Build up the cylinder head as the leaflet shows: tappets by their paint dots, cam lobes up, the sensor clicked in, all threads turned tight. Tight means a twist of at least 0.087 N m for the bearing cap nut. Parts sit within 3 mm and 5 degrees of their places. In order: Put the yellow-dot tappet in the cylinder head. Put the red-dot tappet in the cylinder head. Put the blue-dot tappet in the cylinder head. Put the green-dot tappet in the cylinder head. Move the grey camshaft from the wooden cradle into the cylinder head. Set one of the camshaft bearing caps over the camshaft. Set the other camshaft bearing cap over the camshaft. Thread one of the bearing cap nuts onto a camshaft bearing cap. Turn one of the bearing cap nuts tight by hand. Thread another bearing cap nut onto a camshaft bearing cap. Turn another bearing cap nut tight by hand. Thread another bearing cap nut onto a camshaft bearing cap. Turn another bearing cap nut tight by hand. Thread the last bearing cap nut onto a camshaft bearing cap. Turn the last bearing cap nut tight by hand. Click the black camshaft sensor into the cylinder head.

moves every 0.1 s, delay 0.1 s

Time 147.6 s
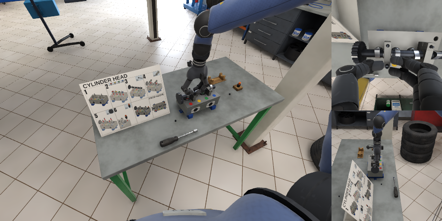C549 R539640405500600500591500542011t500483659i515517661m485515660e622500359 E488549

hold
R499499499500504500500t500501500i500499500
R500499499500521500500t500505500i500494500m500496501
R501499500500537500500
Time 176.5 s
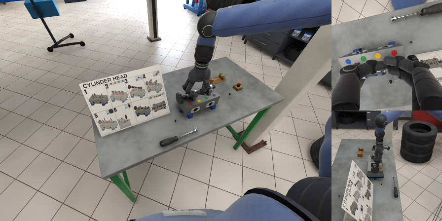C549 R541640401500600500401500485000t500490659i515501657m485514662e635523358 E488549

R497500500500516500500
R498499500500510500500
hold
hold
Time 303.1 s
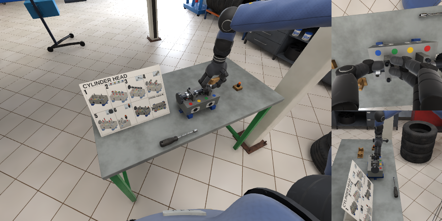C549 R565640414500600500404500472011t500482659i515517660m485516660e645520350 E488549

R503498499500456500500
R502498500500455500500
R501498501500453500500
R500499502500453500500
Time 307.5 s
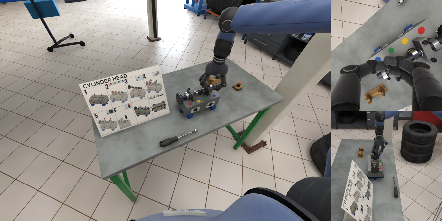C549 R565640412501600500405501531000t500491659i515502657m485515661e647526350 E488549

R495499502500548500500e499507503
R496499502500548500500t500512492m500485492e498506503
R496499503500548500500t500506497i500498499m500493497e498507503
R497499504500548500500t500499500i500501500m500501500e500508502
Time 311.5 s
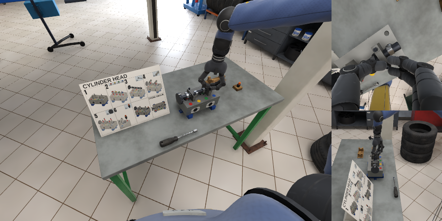C549 R564640417500600500598500481000t500489659i515509660m485515661e642516351 E488549

R502498498500540500500t500501498i500500499m500495498
R503499498500548500500t500503497i500498498m500492497e506509498
R503499497500549500500i500497499
R502499497500549500500t500504498m500492497
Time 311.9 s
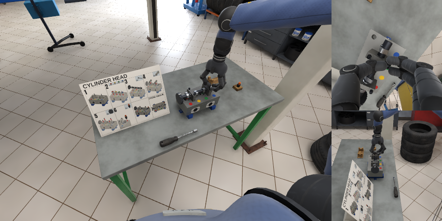C549 R565640417500600500578500437000t500490658i515508659m485515661e644519350 E488549

R502499497500547500500i500498499m500492496e502503499
R501499496500545499500t500505497m500491496
R500499496500545499500i500498499
R500499496500546500500t500506496m500490495e504508499
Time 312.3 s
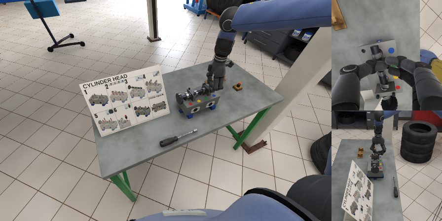C549 R567640415500600500510500401000t500490658i515505658m485515661e645520350 E488549

R500499496500547500500e503506499
R499499496500548500500e502508500
R498499496500548500500t500507496i500498499m500489494e504509499
R497499496500548499500m500488494e503508500
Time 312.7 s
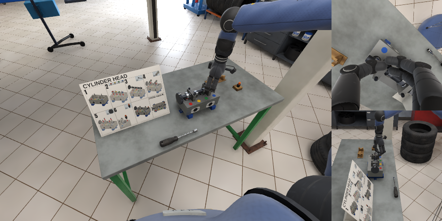C549 R567640414500600500443500418000t500490658i515505658m485515661e647523349 E488549

R497499496500548499500t500508496i500497499e501507501
R496499497500548500500t500508495m500487493e501508501
R496499497500548500500e501508501
R495499498500547500500t500509494i500497498m500486493e500508502
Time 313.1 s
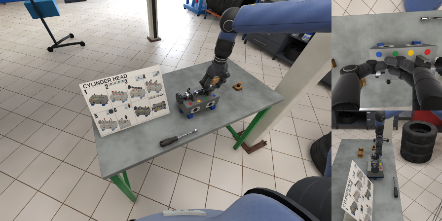C549 R566640413500600500403500476000t500490658i515503657m485515661e648526349 E488549

R495499499500548500500e498506503
R495499500500548500500t500510494i500496498m500485492
R495499500500547500500
R495499501500548500500t500511493i500496497m500484491e498507503
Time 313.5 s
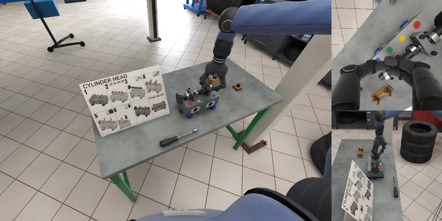C549 R564640412500600500411500545000t500490658i515503657m485515662e648528350 E488549

R496499502500549500500e498505503
R496499502500549500500t500507496i500498498m500491495e498506503
R497499503500548500500t500501500i500500501m500499500e498507503
R497499503500543500500t500499500i500502500m500501500
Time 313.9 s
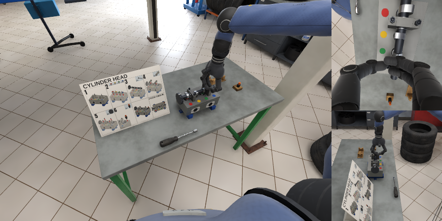C549 R563640413500600500463500593000t500490659i515502657m485515662e647530351 E488549

R499499501500512500500t500497500i500503500m500503500
R500499498500475500500t500496500i500504500m500505500
R501498496501456500500t500494500i500509501m500506500e501496498
R501498495501452500500i500510502m500501499e502494497
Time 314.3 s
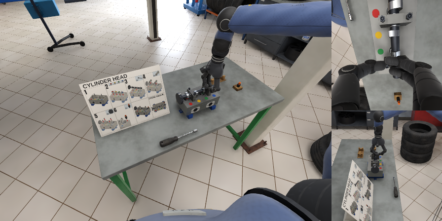C549 R563641413500600500463500593003t500486659i515506657m485518662e647531351 E488549

R502498496500451500500m500498499e501495498
R502498497500452500500i500505502m500497499e500497499
R503499498500453500500
R503499499500452500500e500497499
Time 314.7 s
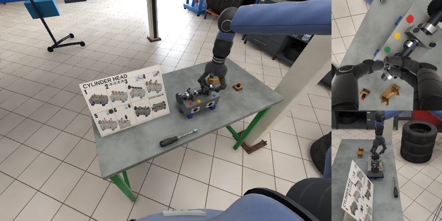C549 R564641412500600500411500545011t500482659i515515659m485517661e648529350 E488549

R503498499500452500500
R502497499500452500500
R502499500500452500500e500495499
R502499501500452500500
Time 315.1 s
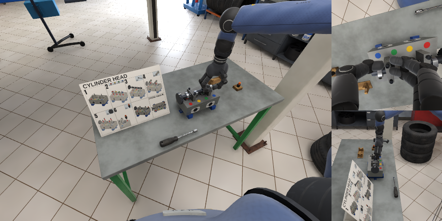C549 R565640412500600500403500476011t500482659i515515660m485517661e648527349 E488549

R502498502500452500500
R501498502501452500500e497495501
R501498502501452500500
R500498502500452500500
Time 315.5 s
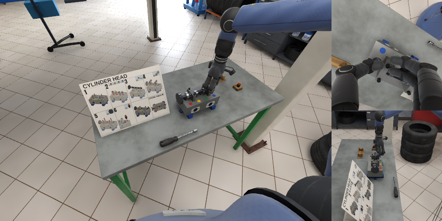C549 R566641414500600500443500418011t500482659i515515660m485517661e647524349 E488549

R499498502500453500500e496495502
R499498502501453500500
R498498502501452500500
R498499501500452500500e494493503
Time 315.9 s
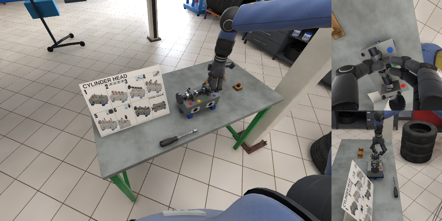C549 R567640415500600500502500400011t500482659i515515660m485517661e646521349 E488549

R497499501500452500500
R496498502501452500500
R497498501500452500500e494493503
R496498500500451500500
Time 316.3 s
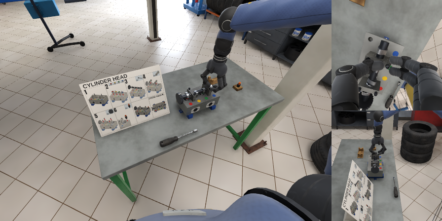C549 R566641416500600500567500426011t500482659i515515660m485517661e644518350 E488549

R496498500500454500500
R497498499501471500500
R499498499501490500500
hold
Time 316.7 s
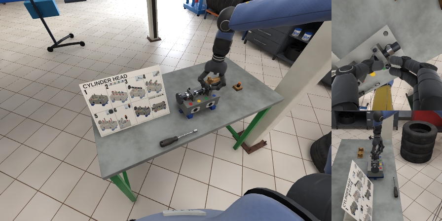C549 R565640417500600500598500480011t500482659i515515660m485517661e642515351 E488549

hold
hold
R498499498500501500500t500506499i500495500m500494499
R498499498500502500500
R499499498500503500500t500505500i500495500
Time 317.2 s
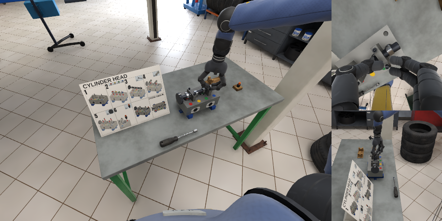C549 R565641417500600500598500479010t500483659i515515660m485516660e642515351 E488549

R499498498500504500500t500504500i500495500m500500499
R499498499500505500500i500495500e497500502
R499498499500508500500t500499500i500500499m500499500
R500498498500523500500t500503497i500498498m500494498
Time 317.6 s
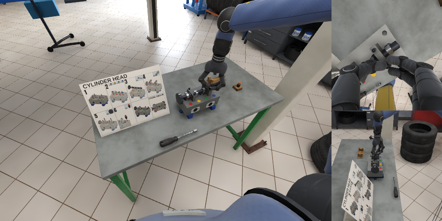C549 R564641417500600500596500474000t500489659i515508660m485514660e641515351 E488549

R502499498500540500500t500508494i500494496m500490496
R503499498500548500500t500512492i500491495m500486493e505510499
R503499497500550499500
R502499496500548499500t500512492i500494497m500485492
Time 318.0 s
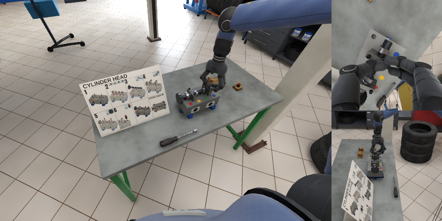C549 R565640416500600500572500430000t500489658i515504657m485515661e643517350 E488549

R502499496500548500500t500513492e506510498
R502499495500548500500m500484492e505508498
R501499495500547500500e504509499
R500499495500548500500e504510499
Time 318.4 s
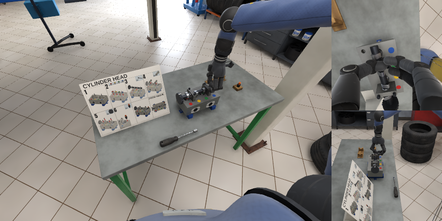C549 R567640415500600500508500400000t500490658i515502656m485515661e646521349 E488549

R499499494500548499500e505510499
R499499494500548499500e503509500
R498499495500548500500e502508500
R497499495500548500500e502508500
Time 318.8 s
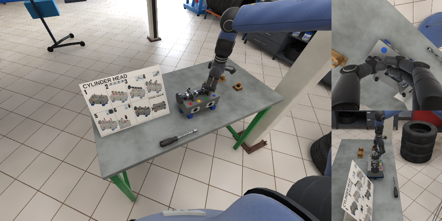C549 R567640414500600500440500420000t500490658i515502657m485515661e647524349 E488549

R497499495500548500500e501508501
R496499496500547499500e501509502
R496499496500548499500e499509503
R495499497500548500500e498507503
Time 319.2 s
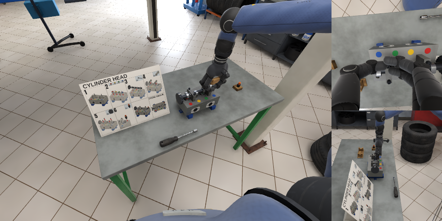C549 R566641412500600500402500479000t500490658i515502657m485515662e648527349 E488549

R495499498500548500500e498506503
R495499499500548500500e498506503
R495499499500548500500e498507503
R495499500500548500500e500508502
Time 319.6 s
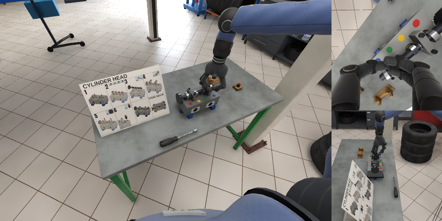C549 R564640412500600500413500549000t500490658i515502657m485515662e648528350 E488549

R496499501500547500500i500495498e500508502
R496499501500547500500t500506497i500498499m500492497e498506503
R497499502500548500500t500499500i500501500m500499500e498507503
R497499502500539500500t500498500i500502500m500502500
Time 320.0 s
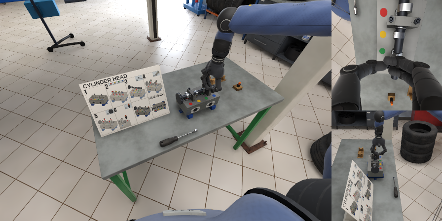C549 R563640413500600500466500594000t500490658i515502657m485515662e647531351 E488549

R499500499500504500500t500497500i500503500m500503500
R500499497500470500500t500496500i500504500m500505500e501498499
R501498496500454500500t500494500i500510501m500504499
R501497496500451500500i500510502m500500499
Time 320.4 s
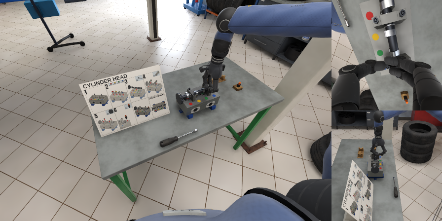C549 R563641413500600500485500599000t500488658i515504657m485517662e647531351 E488549

R502499496500452500500i500508502m500498499e503497497
R503499497500453500500i500505502e502494497
R503498498500452500500
R502498498500452500500
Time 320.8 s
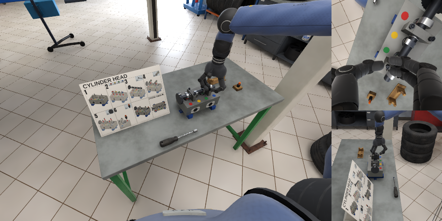C549 R564641412500600500418500558011t500483658i515514659m485517661e648529350 E488549

R502498499500452500500e502497498
R503498500500452500500
R503498500500452500500e501494498
R502499500500452500500
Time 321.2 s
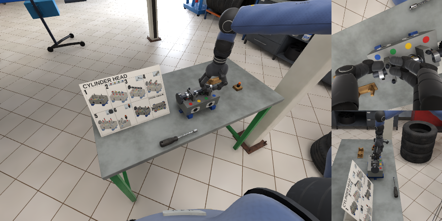C549 R565641412500600500401500489011t500482658i515516660m485517661e648527349 E488549

R501498501500452500500
R501498502500452500500e497494501
R501498503500452500500
R500498502500452500500
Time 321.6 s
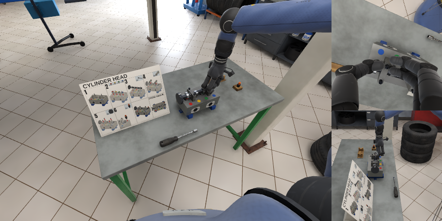C549 R566641413500600500432500426011t500482658i515516660m485517661e647524349 E488549

R500498502501452500500e497495501
R499498502501453500500
R498498502500452500500
R498499502500452500500e495495503
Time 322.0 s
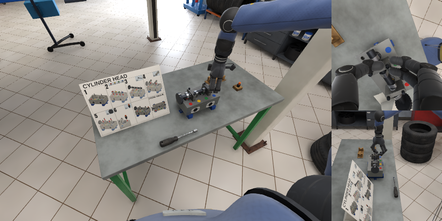C549 R567641415500600500497500400011t500482658i515516660m485517661e646521349 E488549

R498499502500452500500
R497498501500452500500e495493502
R496498500500452500500
R496498500500450500500e495493502
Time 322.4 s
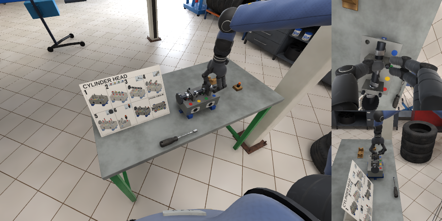C549 R566641416500600500563499423011t500482658i515516660m485517661e644518350 E488549

R496498500500456501500e495493502
R497498500500475501500
hold
hold
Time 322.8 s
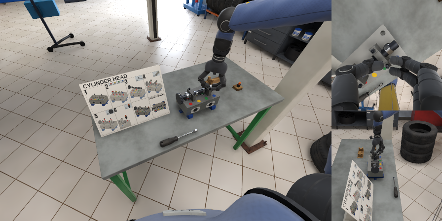C549 R565641417500600500596500471011t500482658i515516660m485517661e642515351 E488549

hold
R499498499501501499500t500505500i500495500m500494499
R499498499501502499500
R499498499500503500500t500505500
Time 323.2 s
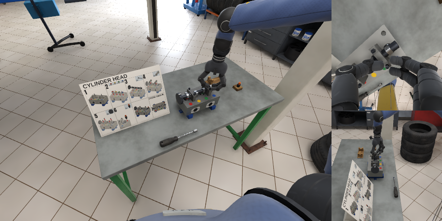C549 R565641417500600500596500471010t500483658i515515660m485516660e641515351 E488549

R499498499500504500500t500504500i500495500m500500499
R499499499500505500500t500503500i500495500m500500499
R499499499500508500500t500503500
R501498498500524500500t500501499i500499499m500497499
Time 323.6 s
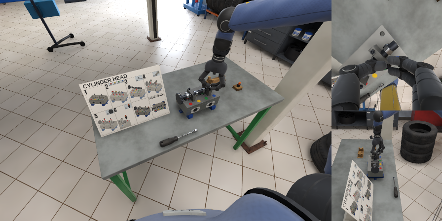C549 R565641417500600500594500466000t500489658i515509660m485514660e642515351 E488549

R502498497500541500500t500505496i500496497m500492497e506509498
R503498497500548500500t500510492i500493495m500488494
R502498497500548500500t500512491i500492495m500487493
R502498497500548500500t500513491i500493496m500486493e504508499
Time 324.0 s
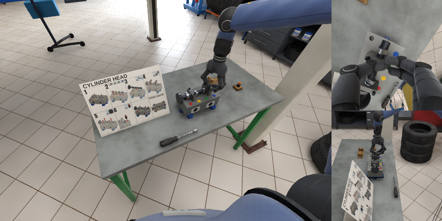C549 R566641416500600500565500424000t500489658i515505658m485515660e644518350 E488549

R501498496500548499500m500485493
R501498496500548499500
R500499495500548500500e506511498
R500499495500548500500m500484492e505508498
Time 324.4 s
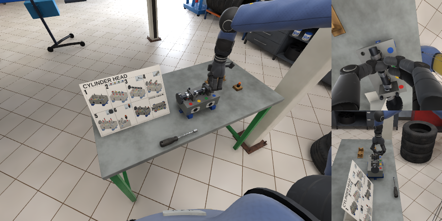C549 R567641415500600500499500400000t500490658i515502656m485515661e646522349 E488549

R499499495500548500500e503507499
R498499495500548499500e503509500
R497499496500547499500e502509501
R497499496500548500500e501508501
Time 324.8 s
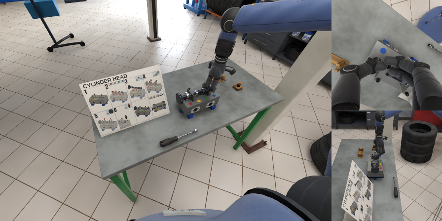C549 R567641413500600500434500425000t500490658i515502656m485515661e648524349 E488549

R496499497500548500500e501507501
R496499497500548500500e501508501
R496499498500548500500e499506502
R496499499500548500500
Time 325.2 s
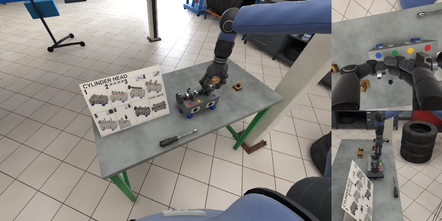C549 R566641412500600500401500487000t500490658i515502656m485515661e648527349 E488549

R495499499500549500500
R496499500500548500500e498507503
R496499501500547500500e496505504
R496499502500548499500e499507503
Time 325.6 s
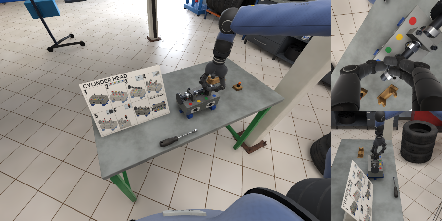C549 R564641412500600500417500555000t500490658i515502656m485515661e648529350 E488549

R497499502500548500500t500512493e498507503
R497499503500548500500t500506497i500498499m500492497
R498499503500548500500t500499500i500501500m500499500
R499499502500539500500t500498500i500502500m500502500e499507502
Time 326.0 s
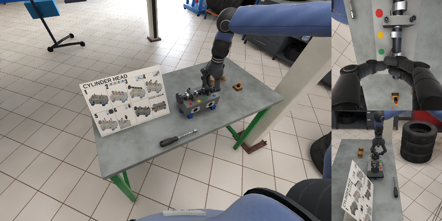C549 R563641413500600500465500594000t500490658i515502656m485515661e647531351 E488549

R500499500500504500500t500497500i500503500m500504500
R500498497500470500500t500496500i500505500m500505500e502497498
R500498495500454500500t500495500i500510502
R501498495500452500500i500510503m500499499e503496497
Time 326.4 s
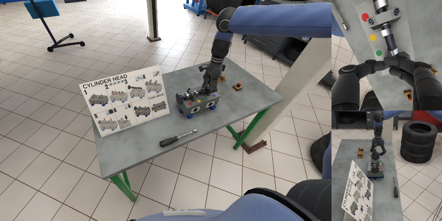C549 R563641413500600500485500599002t500487659i515505657m485517661e647532351 E488549

R502498496500452500500t500497500e501495498
R502498497500452500500i500504502e503496497
R502498498500452500500i500502501
R503499498500452500500e500497499
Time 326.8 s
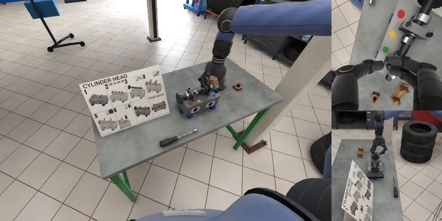C549 R564641412500600500423500564011t500483659i515514660m485517661e648529350 E488549

R503499499500452500500i500501500
R502498499500452500500e500496499
R502498500500452500500
R502498500500452500500e500495499
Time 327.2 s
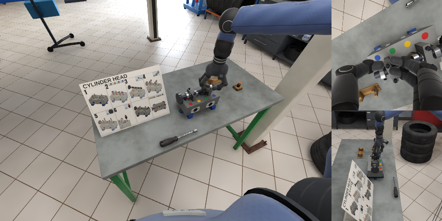C549 R565641412500600500400500498011t500482659i515516660m485517660e648527349 E488549

R502499501500452500500
R502498501501452500500
R501498502501452500500e498495500
R501498502500452500500
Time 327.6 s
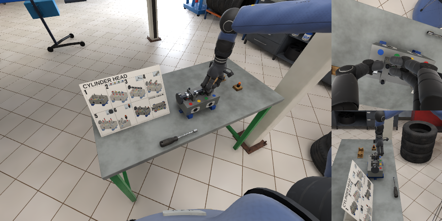C549 R566641413500600500420500440011t500482659i515516660m485517660e648526349 E488549

R500498502500452500500
R499498503500453500500e496494502
R499498502500452500500
R498498502500452500500
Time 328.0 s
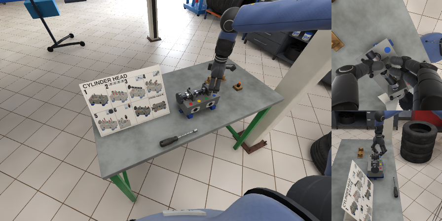C549 R567641415500600500489500401011t500482659i515516660m485517660e646522349 E488549

R498499501501452500500e494494503
R497499501501453500500
R496498501501452500500
R496499501500451500500e494493503
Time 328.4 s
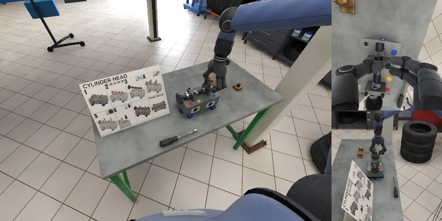C549 R566641416500600500557500418011t500482659i515516660m485517660e644519350 E488549

R496498501500456500500e493492503
R497498499500475500500
R499498498500492500500
hold
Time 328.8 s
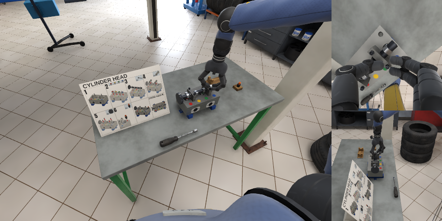C549 R565641417500600500593500463011t500482659i515516660m485517660e642515351 E488549

hold
hold
R497498499500480500500
R495498499500460500500
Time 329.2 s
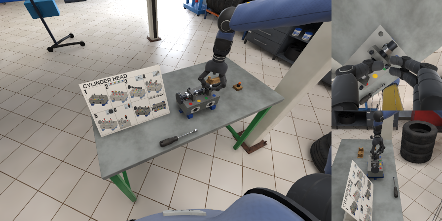C549 R565641417500600500593500463011t500482659i515516660m485517660e642515351 E488549

R495499498500452500500e493492503
R496499497500452500500t500504500i500496500m500495500e495493502
R496497497501453500500t500505500i500495500e501505501
R496498496500457500500t500505500m500494500e503509501
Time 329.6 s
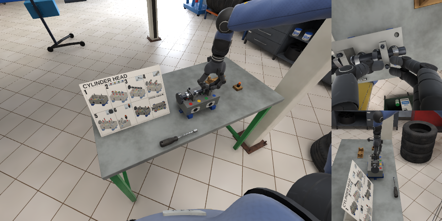C549 R564641416500600500596500527010t500483659i515515660m485516660e640512351 E488549

R498499497500475500500t500504500i500495500m500499499e501505501
R498498499500495500500t500504500i500495500
R498498499500504500500t500504500
R499498499500508500500t500503497i500497498m500494497
